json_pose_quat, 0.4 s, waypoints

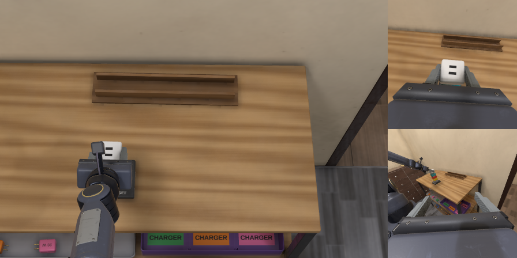R 306 -199 1061, 48 84 -25, 84 -52 -12, 110. L 442 545 926, 75 17 -64, 21 -98 -1, 54. Base. Camera -64 293 2265, 41 6 -91, 22 -98 4
{"right": {"position": [0.306, -0.199, 1.061], "rotation": [0.340, -0.709, -0.352, -0.507], "gripper": 0.110}, "left": {"position": [0.442, 0.545, 0.926], "rotation": [0.048, -0.901, -0.093, -0.420], "gripper": 0.054}, "base": [0.000, 0.000, 0.000]}

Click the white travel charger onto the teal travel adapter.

{"right": {"position": [0.306, -0.199, 1.060]}, "left": {"position": [0.443, 0.545, 0.920], "rotation": [0.044, -0.903, -0.093, -0.418], "gripper": 0.044}, "base": [0.000, 0.000, -0.001]}
